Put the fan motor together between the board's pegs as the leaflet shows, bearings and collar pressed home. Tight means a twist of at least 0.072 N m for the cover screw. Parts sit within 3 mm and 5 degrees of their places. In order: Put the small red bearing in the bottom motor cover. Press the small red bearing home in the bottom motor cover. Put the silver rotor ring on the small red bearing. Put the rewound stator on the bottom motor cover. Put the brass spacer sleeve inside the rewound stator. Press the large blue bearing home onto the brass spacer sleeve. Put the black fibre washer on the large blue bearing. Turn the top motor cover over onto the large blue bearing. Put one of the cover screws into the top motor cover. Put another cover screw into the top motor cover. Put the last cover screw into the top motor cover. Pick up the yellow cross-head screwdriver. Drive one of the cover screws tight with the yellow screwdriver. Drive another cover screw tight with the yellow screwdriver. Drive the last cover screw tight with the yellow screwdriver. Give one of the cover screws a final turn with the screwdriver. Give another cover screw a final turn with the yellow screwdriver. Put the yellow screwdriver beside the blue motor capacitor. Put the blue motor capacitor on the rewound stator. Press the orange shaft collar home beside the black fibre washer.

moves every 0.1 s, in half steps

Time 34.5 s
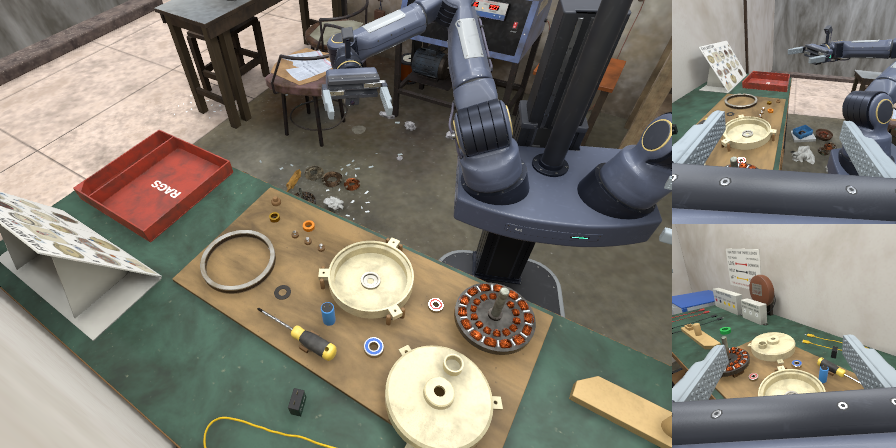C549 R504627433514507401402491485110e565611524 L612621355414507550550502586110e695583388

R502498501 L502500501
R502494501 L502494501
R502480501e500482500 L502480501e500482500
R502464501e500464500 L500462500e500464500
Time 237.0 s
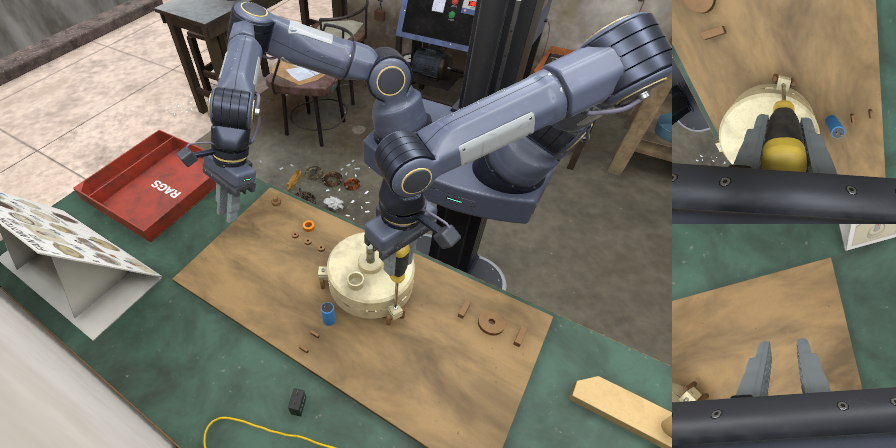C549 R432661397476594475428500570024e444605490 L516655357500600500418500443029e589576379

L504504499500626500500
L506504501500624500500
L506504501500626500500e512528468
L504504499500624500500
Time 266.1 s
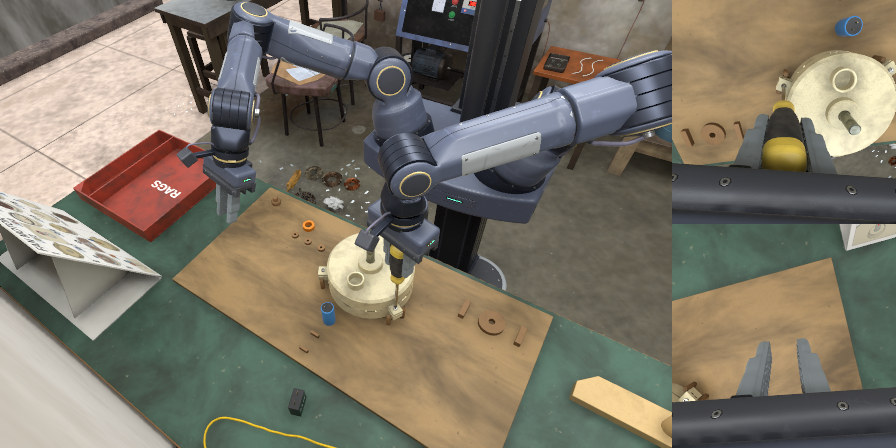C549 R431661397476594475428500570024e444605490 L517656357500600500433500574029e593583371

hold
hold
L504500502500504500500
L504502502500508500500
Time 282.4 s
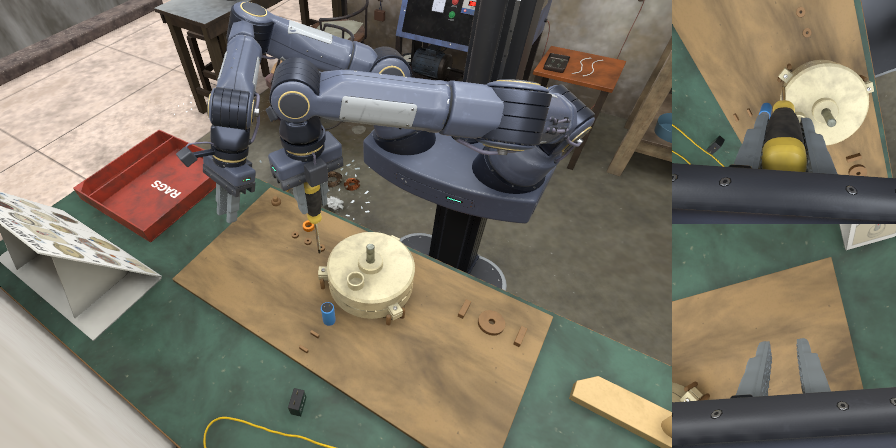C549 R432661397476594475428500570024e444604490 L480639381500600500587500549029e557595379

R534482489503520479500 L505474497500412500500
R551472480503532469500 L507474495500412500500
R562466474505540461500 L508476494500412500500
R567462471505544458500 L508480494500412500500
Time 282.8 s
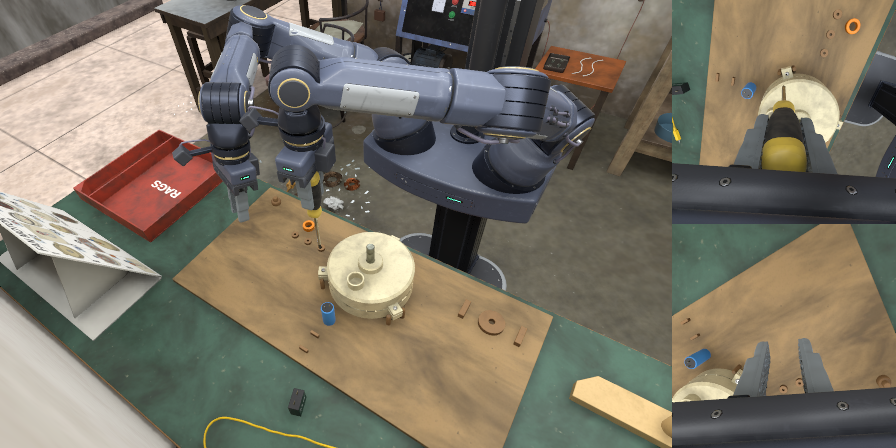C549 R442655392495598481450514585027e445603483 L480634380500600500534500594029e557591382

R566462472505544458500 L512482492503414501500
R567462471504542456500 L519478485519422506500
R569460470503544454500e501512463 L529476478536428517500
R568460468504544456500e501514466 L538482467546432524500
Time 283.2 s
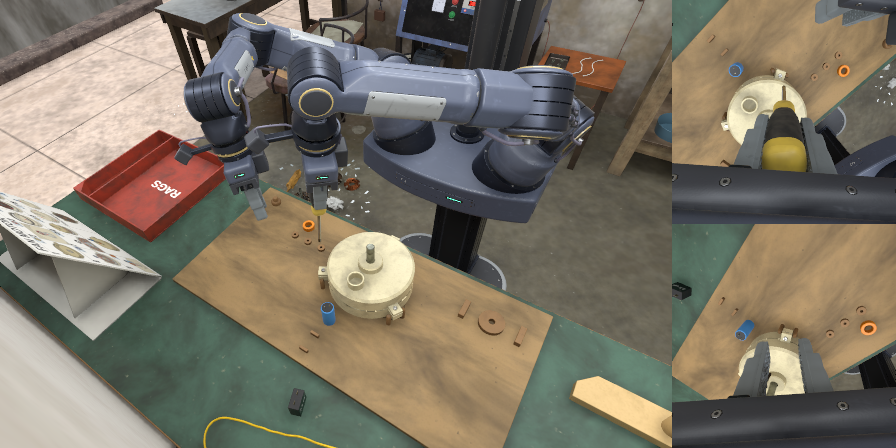C549 R455648386520596482485521597027e446604475 L484630376489598515480483596029e564589378

R566458469505542458500 L543488461550436527500
R566458469504542456500 L546492457552436527500
R565458468504544456500 L544492455552438527500e622542431
R567456467504544456500 L543490456547442526500e616566433
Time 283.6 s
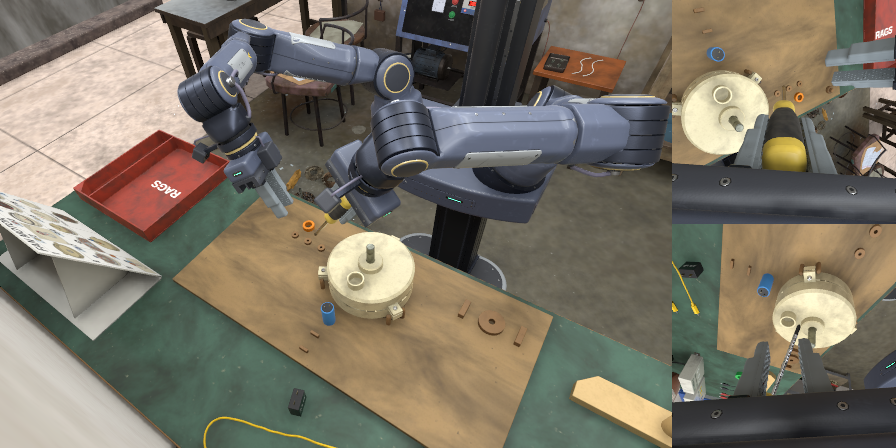C549 R469639379542587475522517596027e447605471 L493628367459583537448445566029e589593364

R562458467504542456500 L536490461539452522500e594566450
R561460468504544456500 L527492472530464516500e571552469
R555466470505540461500 L518494483520478511500e543536481
R548482475502528472500 L509498492509488506500e518524488
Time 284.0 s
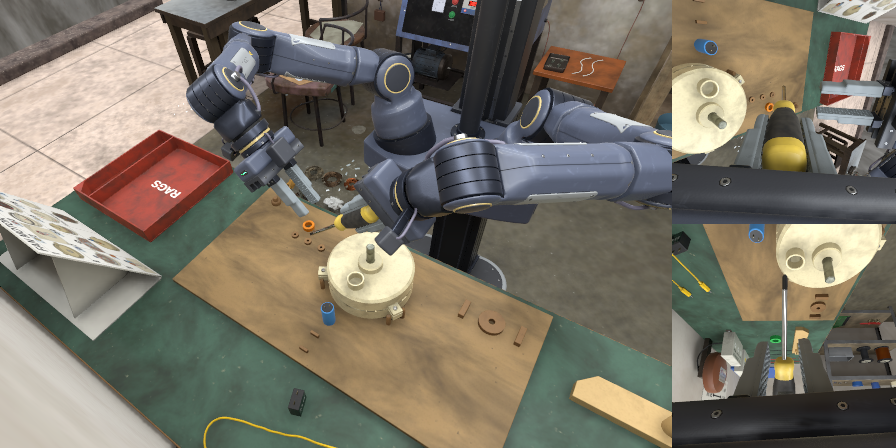C549 R481631372557574463552503585027e446606470 L498627361442571540442429541029e605604357

R542502476500516483500
R540522477499508491500 L501498502500500500500
R537534480
R529532483
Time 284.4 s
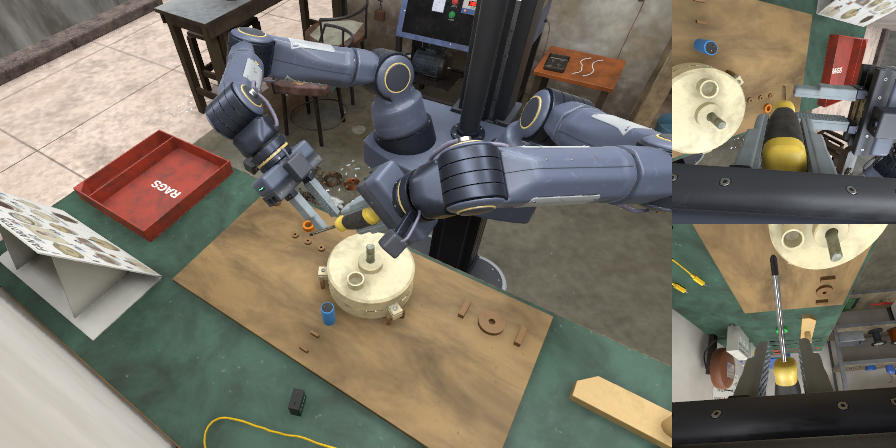C549 R489637367559570460556500583027e446608468 L498627361442570540442429540029e606605356

R523524487500500500473
R513512494
hold
hold
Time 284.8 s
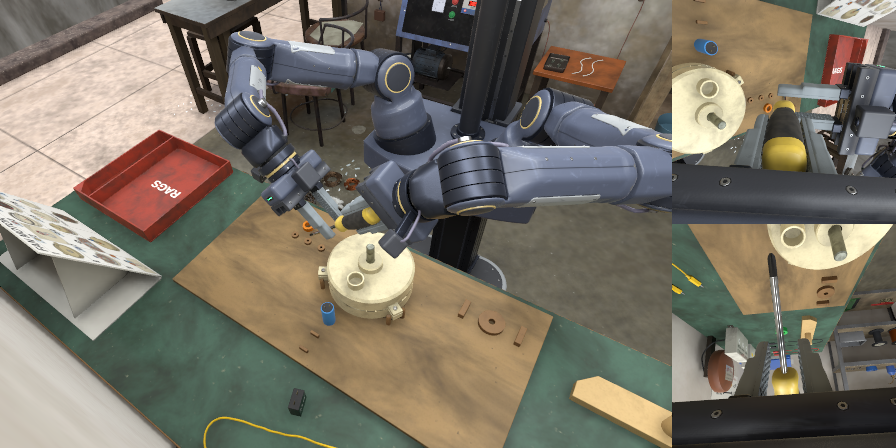C549 R491639366559570460557499582026e446610466 L498627361442571540442429540029e606605356

hold
hold
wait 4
L501498502500498500527
hold
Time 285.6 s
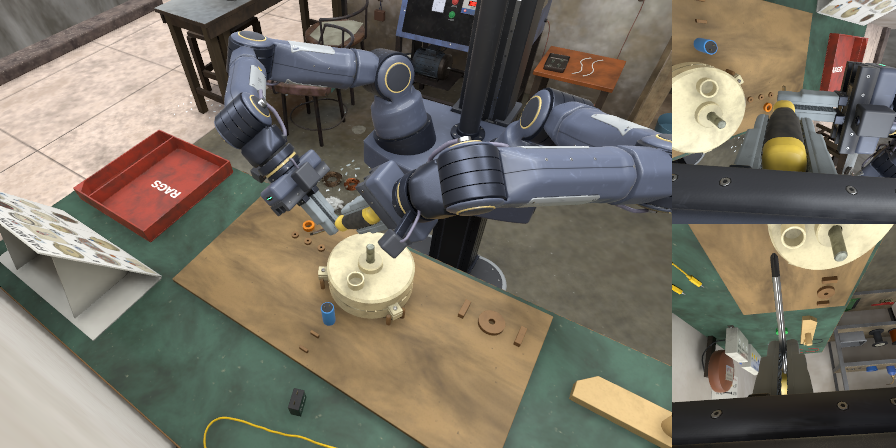C549 R491639366559570460557499582005e446609466 L498627361442570541442429540029e606605356

hold
hold
hold
hold
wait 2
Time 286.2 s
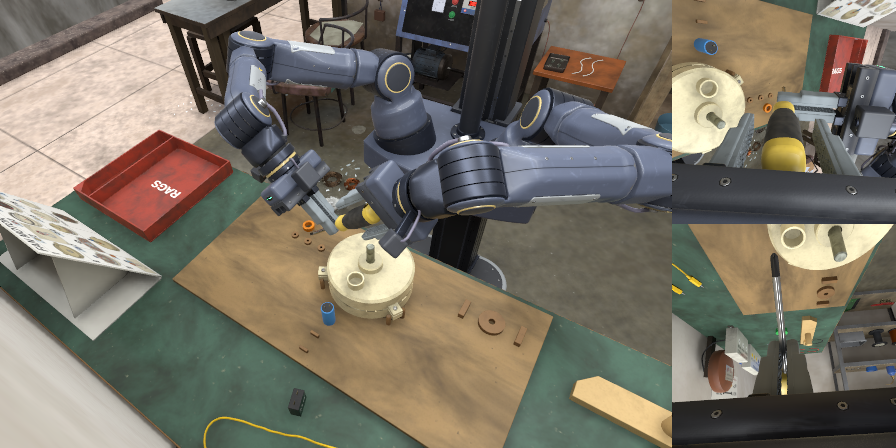C549 R491639366559570460557499582005e446609466 L498627361442570540442429539056e606605356

hold
hold
L501500504
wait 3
L516482492
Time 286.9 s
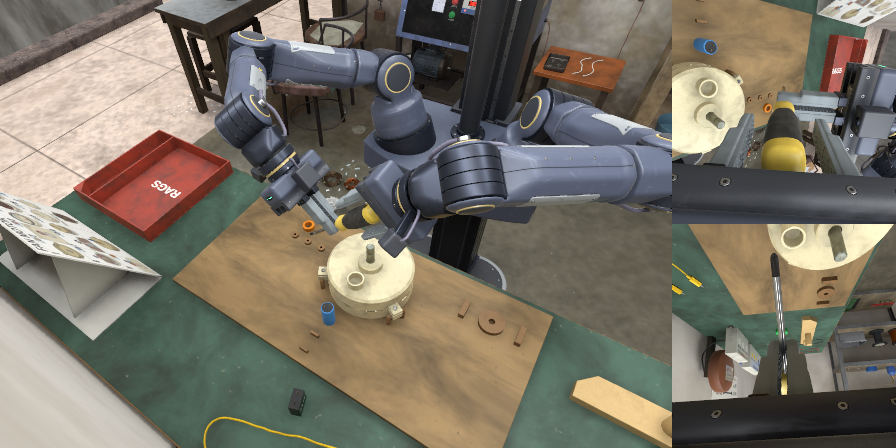C549 R491639366559570460557499582005e446609466 L497627361442570540442429539056e606605356

L533462480
L551440468
R500502500499500503500 L562438463497500499500e523490506
R484518494507500510500 L576472458490496492500e536498502
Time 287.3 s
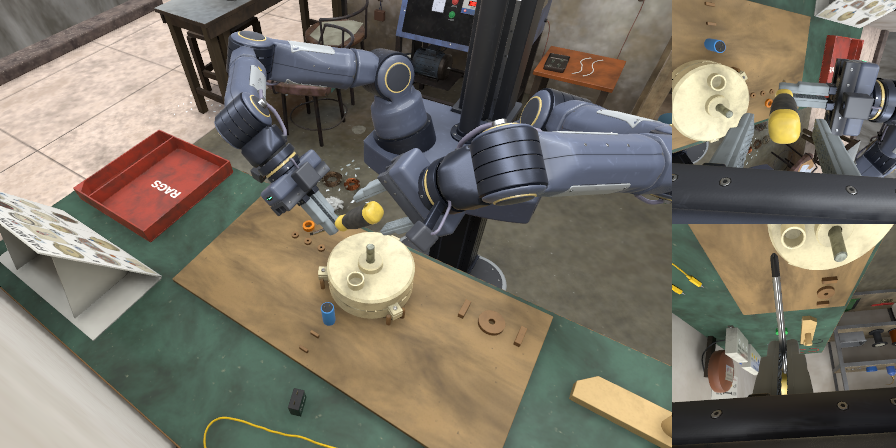C549 R491639366559570460557500582005e446609466 L505619356441571540442429540056e610602358

R467536486515500521500 L581520459479492483500e552494508
R447554478523500533500 L583558463473488478500
R436566473527500540500 L580574468470488477500
R428574472530502545500 L581582469469488475500
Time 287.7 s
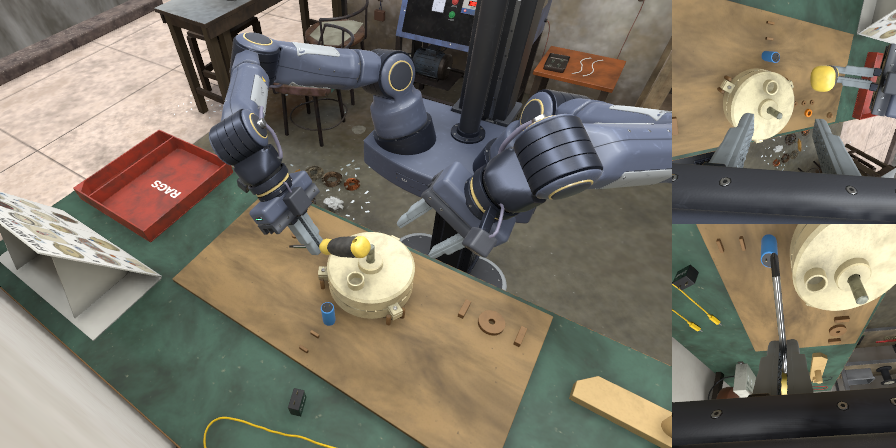C549 R480650361543586472556499583005e451607456 L523626347450584522430446546056e623599361

R429576474530502547500 L579580470470488474500
R434572477530502547500 L579578470470486474500
R440572483529500546500 L581578469468486474500e539464539
R450576483520500533500 L581578469468486474500
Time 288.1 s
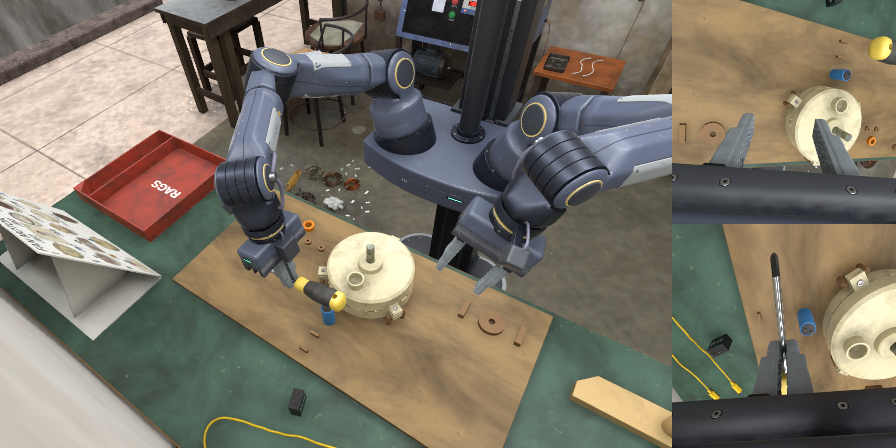C549 R467666356512599492557500582005e461609440 L539644340465594498417471548056e634593368

R461582485510500518500 L577572471470488477500
R474590491 L567566474474488479500
R489594498 L560556478476490480500
R497584502 L545540484482492484500
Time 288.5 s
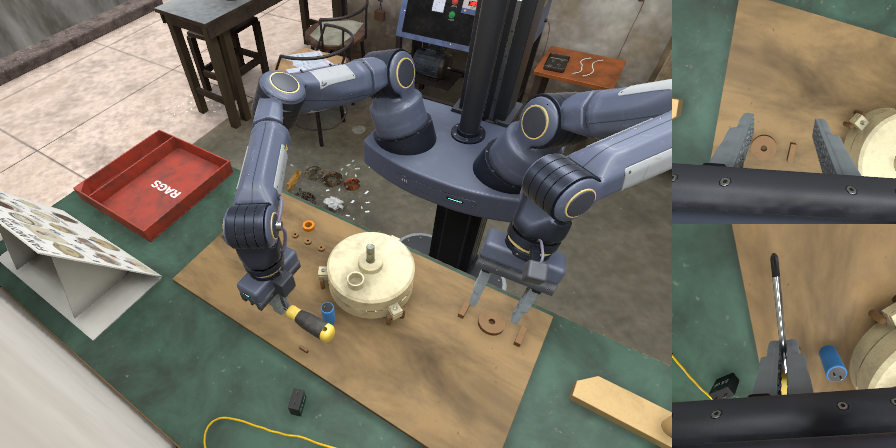C549 R461684354504600497557500582005e463618434 L554658334481596477411493544056e638588374

R499568503 L532526490486494490500
R501548502 L517512496
R501534502
R501516502
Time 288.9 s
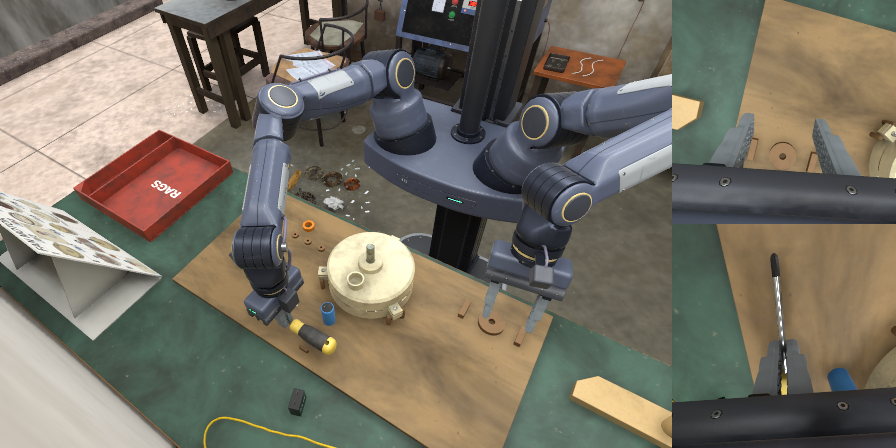C549 R461695354505600496557500582005e462623433 L558662332486595471409499542056e638587375

R499504503
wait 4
L499498503
R498496504
L499498503
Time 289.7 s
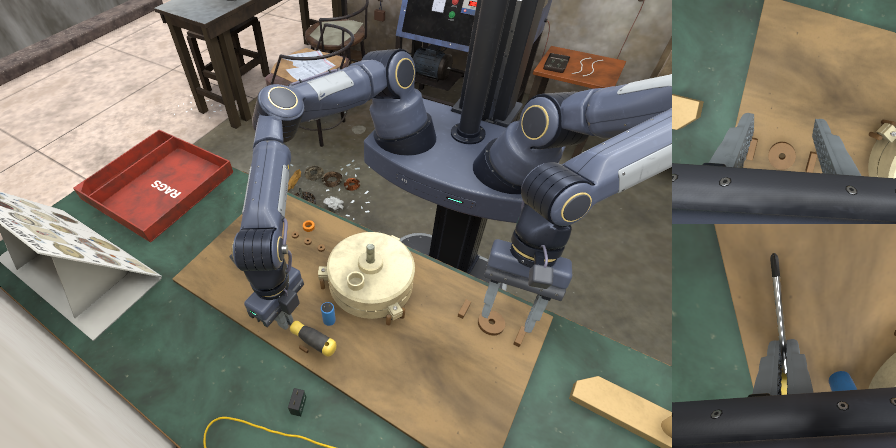C549 R461696354504600496557500582005e462624433 L558662332486595471409499542056e638587375

R499498503
L499498503
hold
R501504502
R502516503500502500500
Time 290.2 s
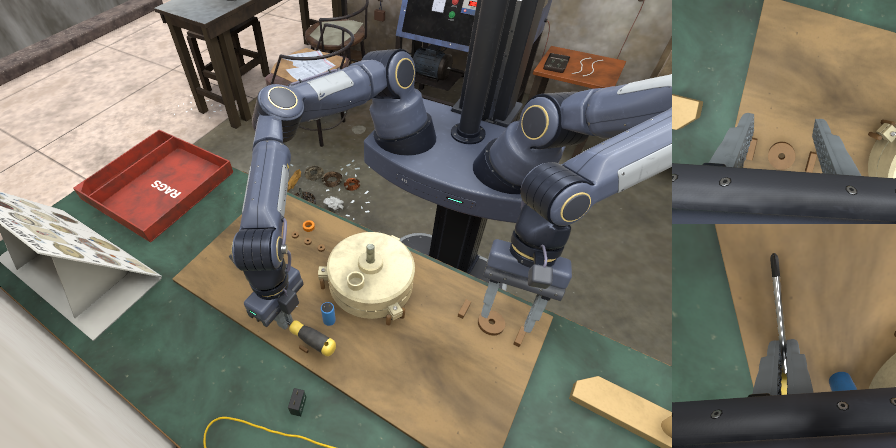C549 R461697354504600496557500582005e462624433 L558662332486595471409499542056e638587375

R502522503
R499520503
R499514503
hold
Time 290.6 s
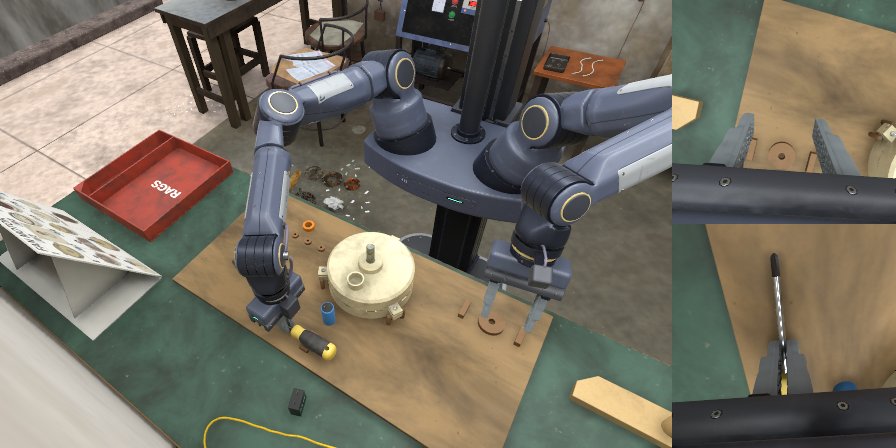C549 R461701354504600496558500582005e462626433 L558662332486595471409499542056e638587375

hold
hold
R501498502500500500513
hold
hold
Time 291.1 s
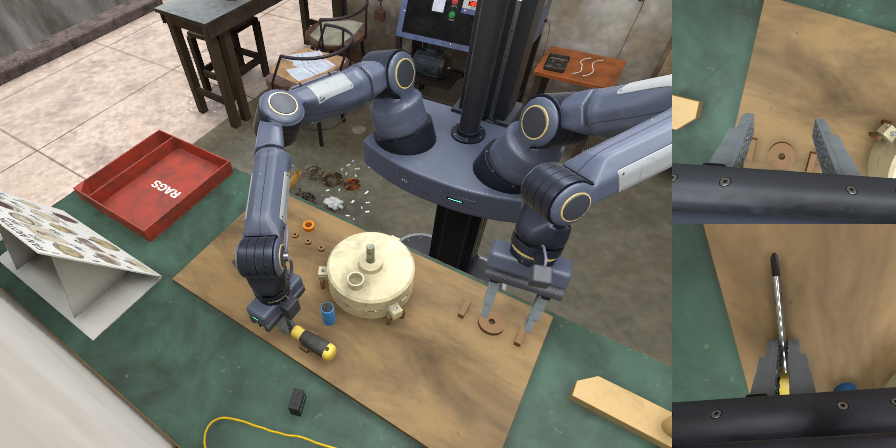C549 R461701354504600496558500581015e462626433 L558662332486595471409499542056e638587375

hold
hold
hold
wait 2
R501472504
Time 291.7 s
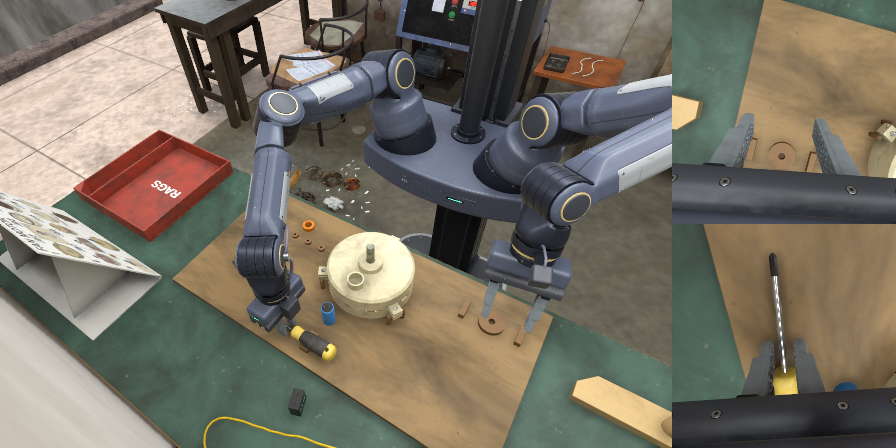C549 R461701354505600497558500582018e462626433 L558662332486595471409499542056e638587375

R502444503500500500525
R512416504500498500500
R522408507500492500500
R523426509498468508500
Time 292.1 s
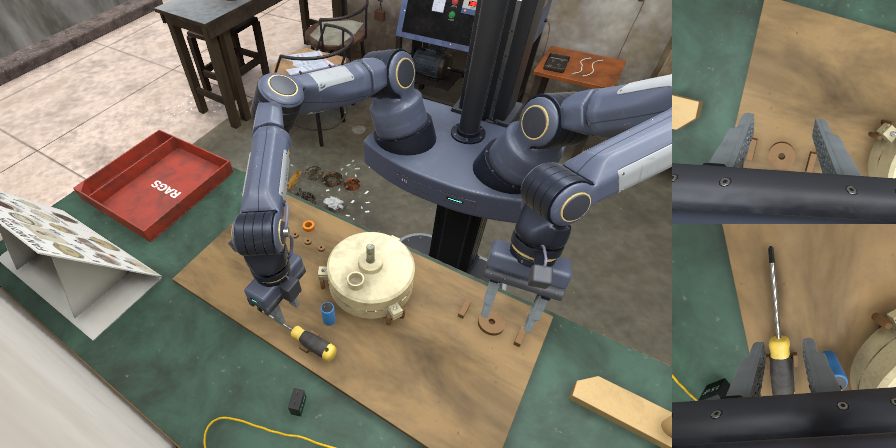C549 R463687354504600496556500583035e462618434 L558662332486595471409499542056e638587375

R519456506496444515500e501474509
R518478505496432519500e500484507
R519482506496428519500e498482511
R523486506495428521500e495484513
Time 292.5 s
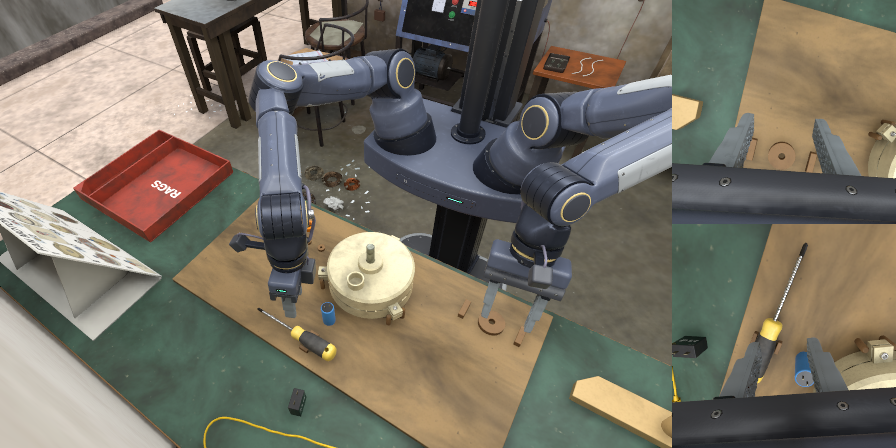C549 R468679355493599492507508599043e462612437 L558662332486595471409499542056e638587375

R526490506494428519500e493484514
R528494505494428519500
R529496507496430519500
R529500507496428519500
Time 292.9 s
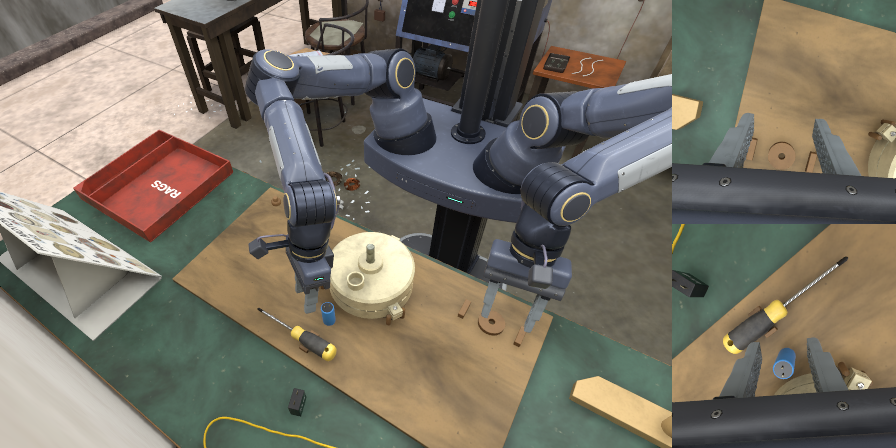C549 R473679356485597483455509589043e461609440 L558662332486595471409499542056e638587375

R528500505496428519500
R524502503494428519500
R521502503495434518500
R522506504496446515500
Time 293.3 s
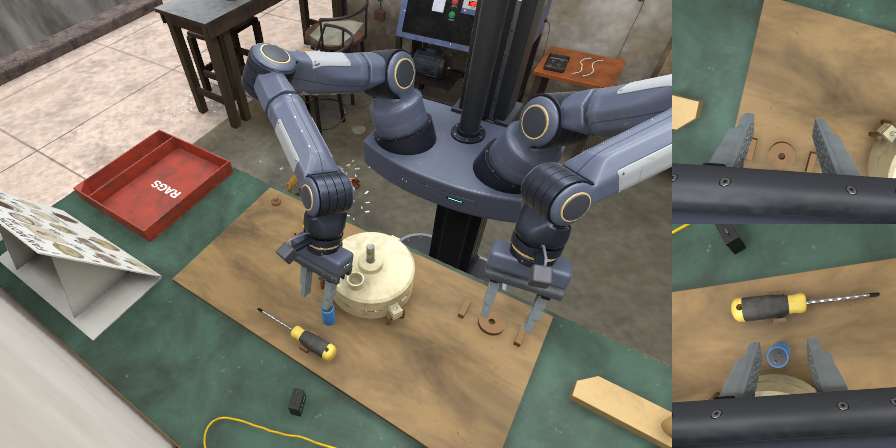C549 R478679356483594472417502556043e459607444 L558662332486595471409499542056e638587375

R523510506497462509500
R519518506499480506500e494514499
R513524505
R508518504500498500500
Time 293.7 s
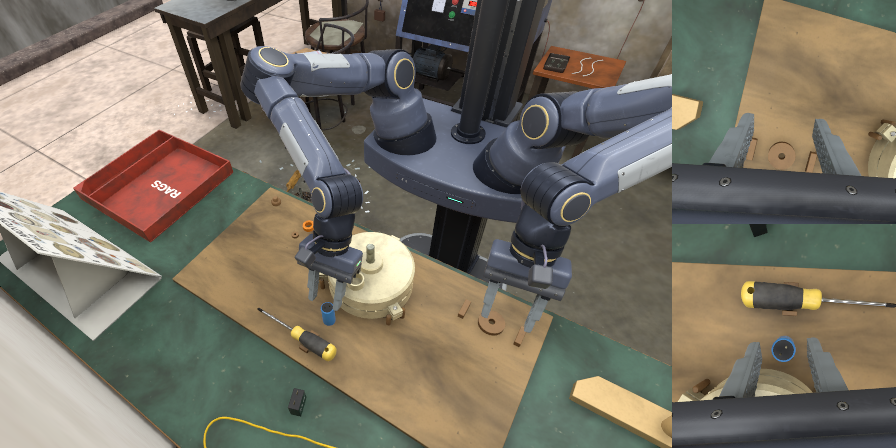C549 R482683357484594469411499545043e458609444 L558662332486595471409499542056e638587375

hold
hold
hold
R499512503
R499528503
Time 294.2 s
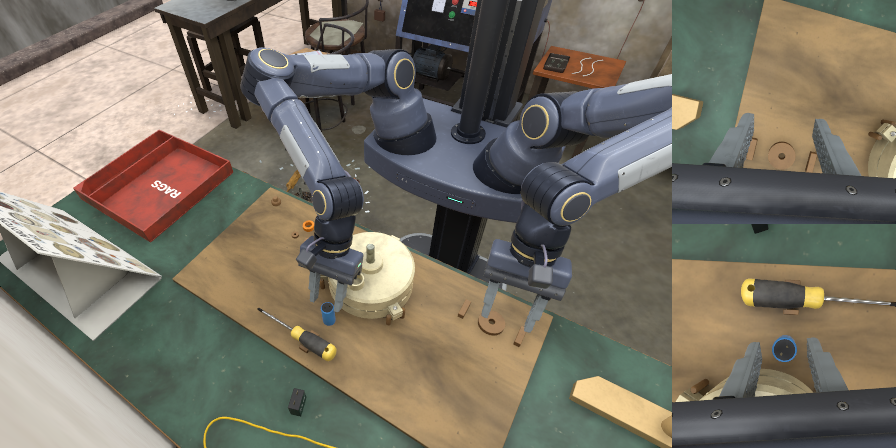C549 R482686357484594469410500544043e458609444 L558662332486595471409499542056e638587375

R499536503499502498500
R501536502
R501530502
R501524502
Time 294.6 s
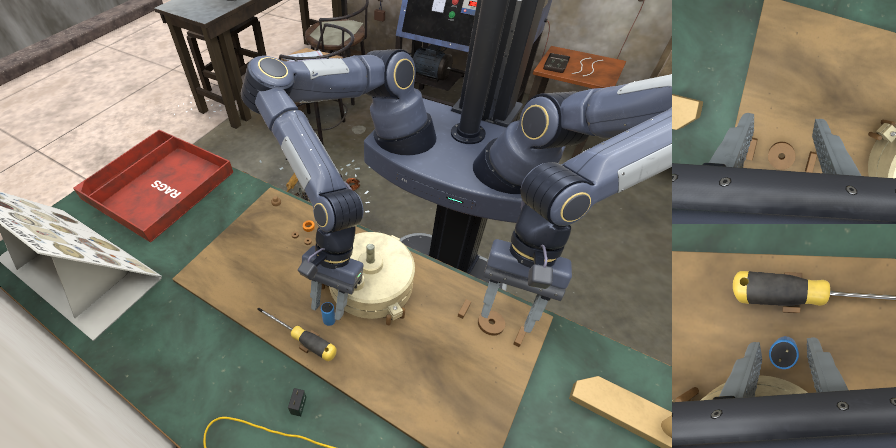C549 R482693357484594468411500545043e457613442 L558662332486595471409499542056e638587375

R499512503
hold
R499498503
R501498502500500500460
R501498502500500500460
R499498503498500501460
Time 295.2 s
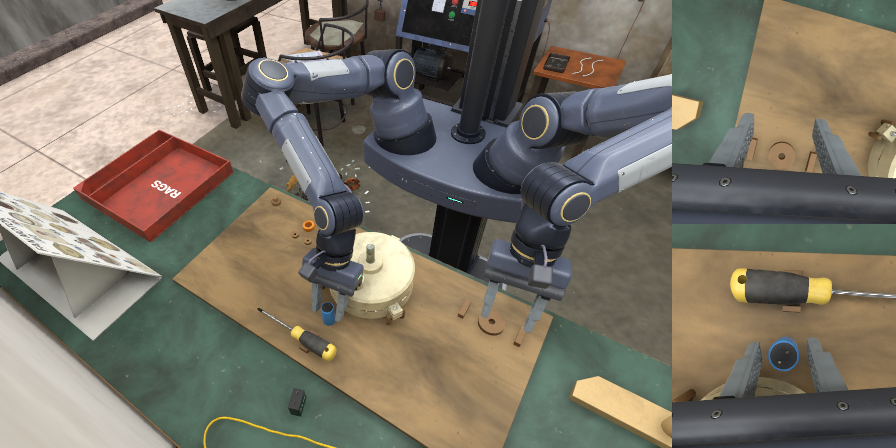C549 R482694357484594468411500545043e457614442 L558662332486595471409499542056e638587375

R499498503
R499498503500500500461
hold
hold
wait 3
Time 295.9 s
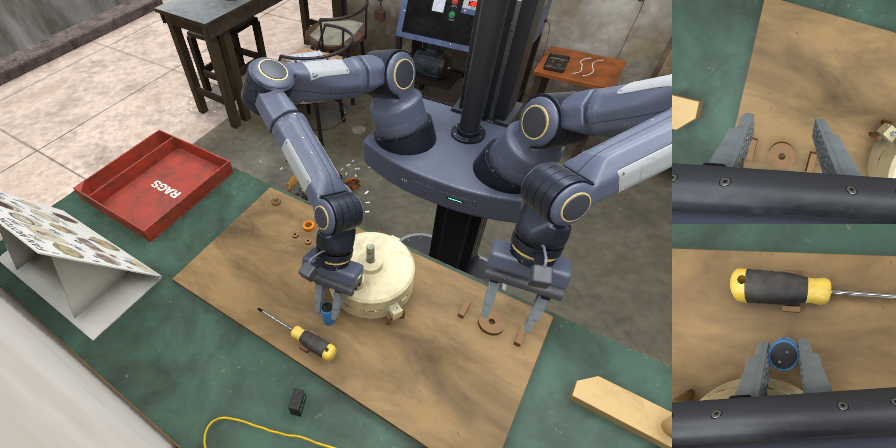C549 R482694357484593468411500545025e457614442 L558662332486595471409499542056e638587375

R501476502
R501452502
R503424505
R505410507
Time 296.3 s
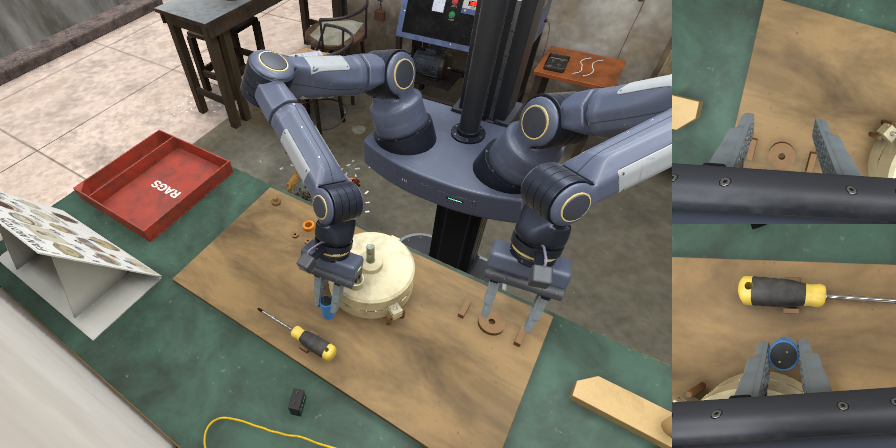C549 R482685357484593468411500545025e458609444 L558662332486595471409499542056e638587375

R512402511e508458519
R524406518e510460518
R540428531
R553456542
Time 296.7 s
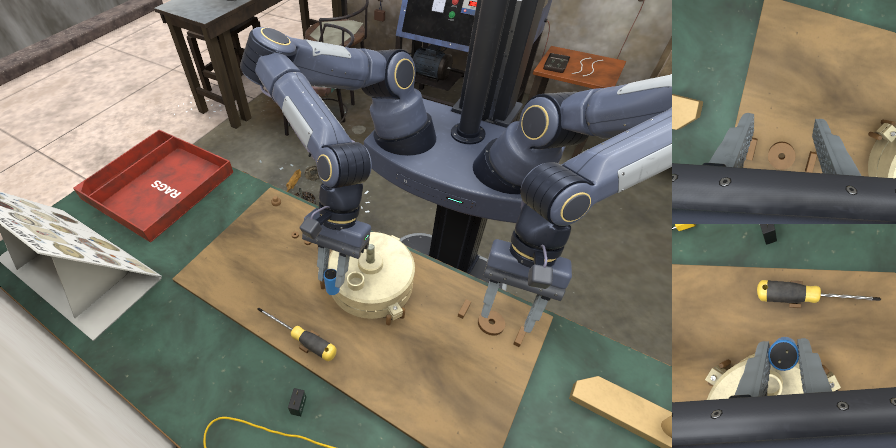C549 R487667360484593468411500545025e460600448 L558662332486595471409499542056e638587375

R553486542
R545506534
R530518523
R513522513
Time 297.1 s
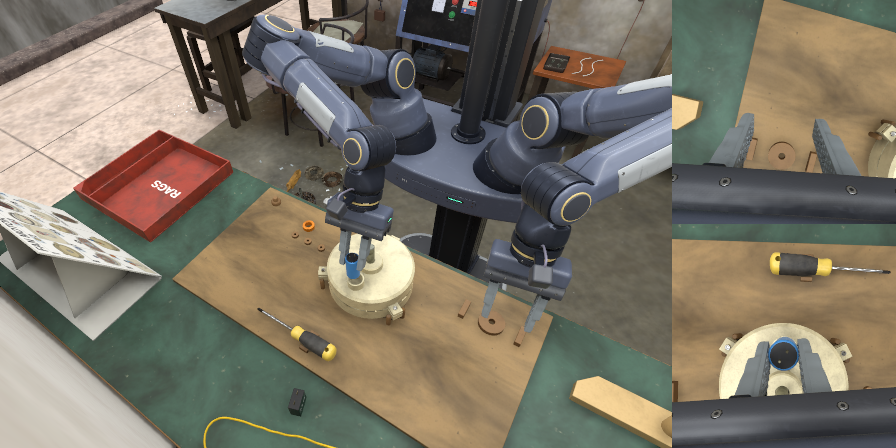C549 R496666367484593468411500545025e462596449 L558662332486595471409499542056e638587375

R505516507502498499500
hold
hold
hold
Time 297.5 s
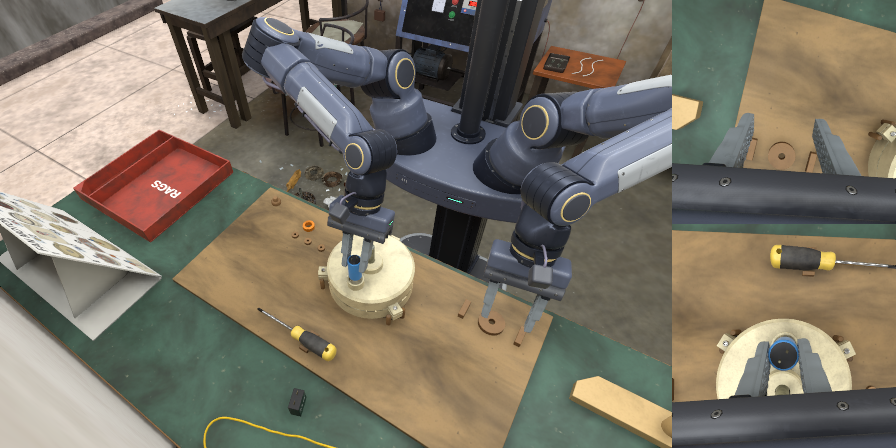C549 R497669368485594469410500544025e462597448 L558662332486595471409499542056e638587375

R501504502498502501500
R502510503
R502514503498500501500
R499514503
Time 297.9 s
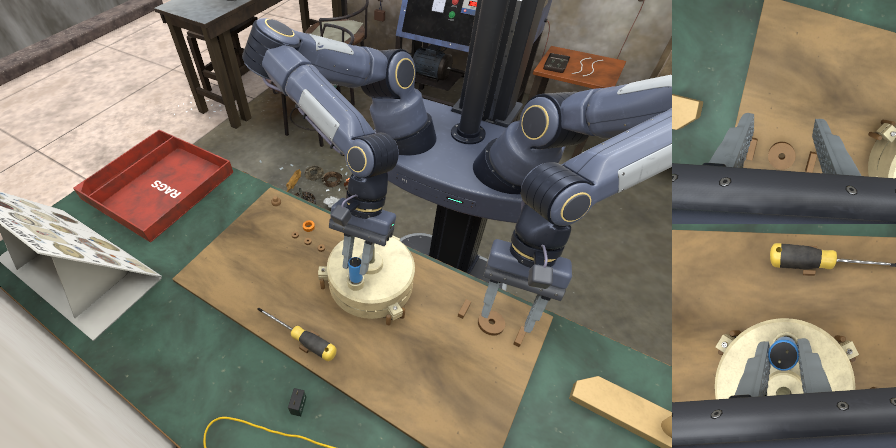C549 R497671368484593468411500545025e462597448 L558662332486595471409499542056e638587375

R499518503
R499518503
R501518502
R501516502
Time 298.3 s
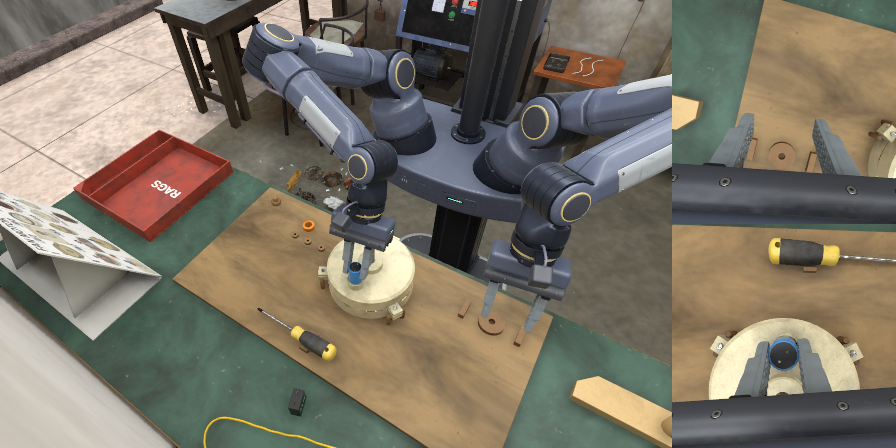C549 R497675368484593468411500545025e461599447 L558662332486595471409499542056e638587375

hold
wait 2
R499498503500500500510
hold
hold
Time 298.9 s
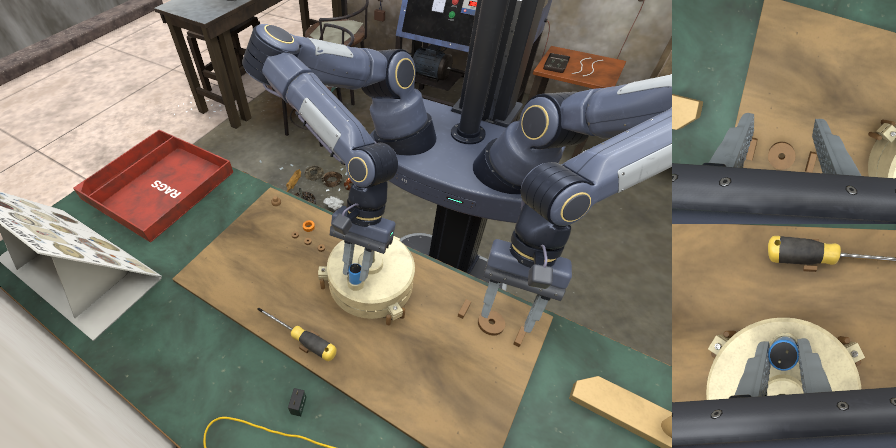C549 R497676368484593468411500545025e461599446 L558662332486595471409499542056e638587375

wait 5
R499500503
hold
hold
hold
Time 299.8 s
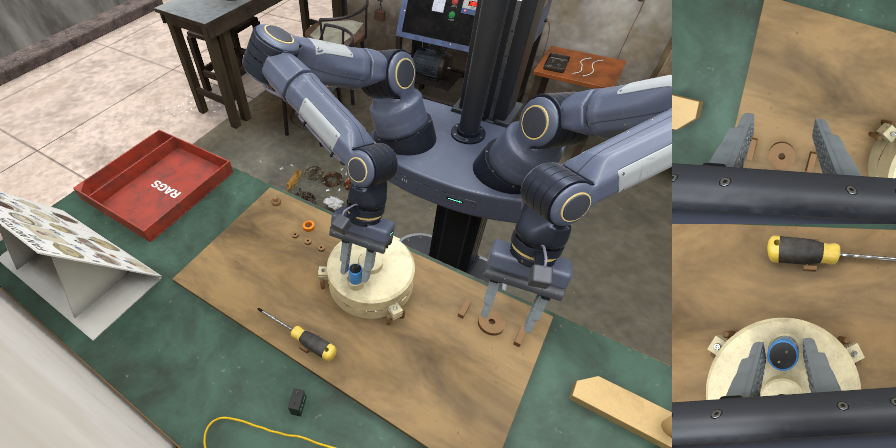C549 R497676368484593468411500545035e461599447 L558662332486595471409499542056e638587375

R501474504e497496507
R497448509500500500511
R486430529500502500500
R474430554502506499500
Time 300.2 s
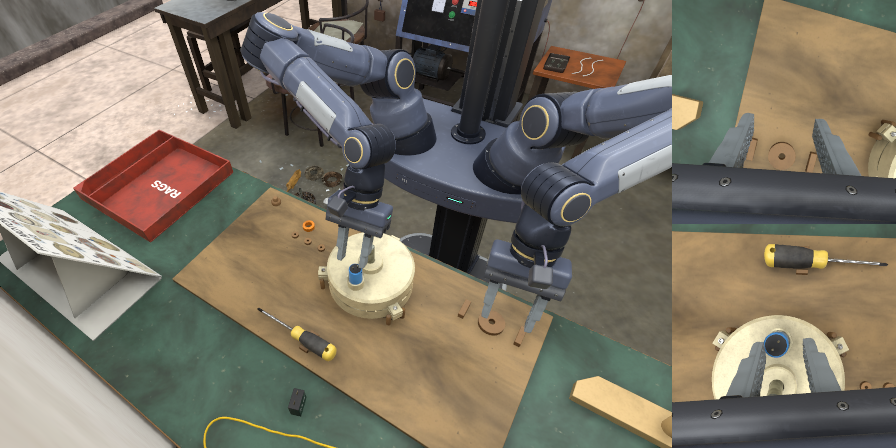C549 R495666371483593468411500546039e461595451 L558662332486595471409499542056e638587375

R460450580503508498500 L499498503
R452478593503510498500e478470592
R449496600503510498500e480476598
R449500603505512497500e488476603
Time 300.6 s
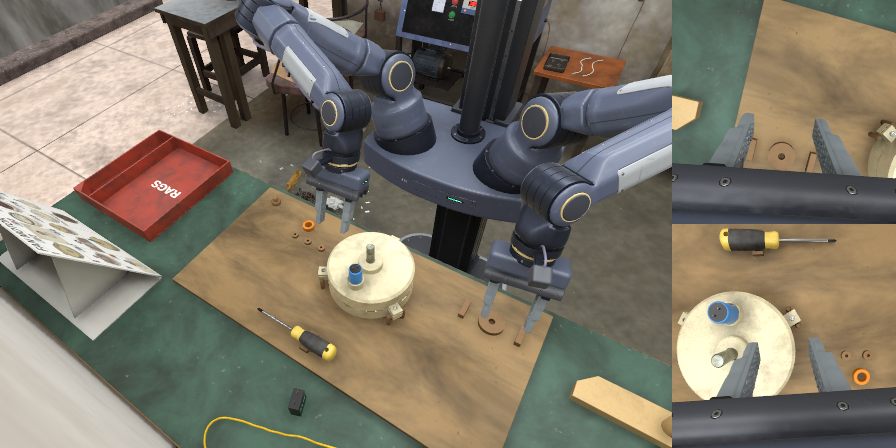C549 R485661390483594471414500552046e457588470 L558662332486595471409499542056e638587375

R449500600505510497500e498474603
R449500600505510497500e508472604
R448502601505510497500e517472607
R450510597503510498500e526476598
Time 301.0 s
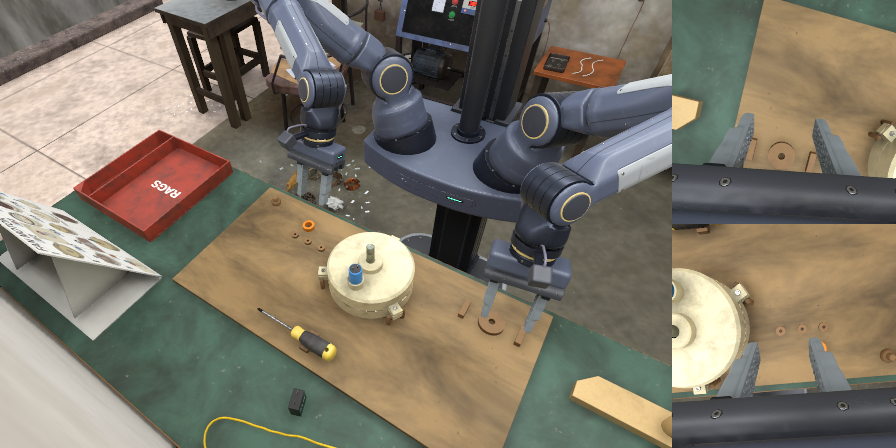C549 R475662411483595475419501558046e459582492 L558662332486595471409499542056e638587375

R456534585504510499500e517490575
R467562569504508499500e499508542
R481586540e475530505
R492598517e457544476
